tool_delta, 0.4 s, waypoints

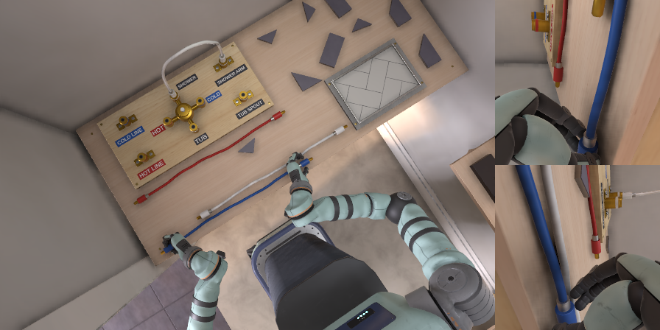R 175 1131 107, 48 79 38, -53 -8 84, 28, tips 12 20 105, 16 63 105, 3 58 106. L -240 1133 -152, -56 78 -27, 53 8 -85, 12, tips 13 -25 105, 17 -50 106, 3 -49 106. Base. Camera 1147, 0 100 9, 100 0 0

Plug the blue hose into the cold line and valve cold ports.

R502500504501500499521t500491500i505510501m500511500 L501500502499500501488t502481494i500512495m500506498
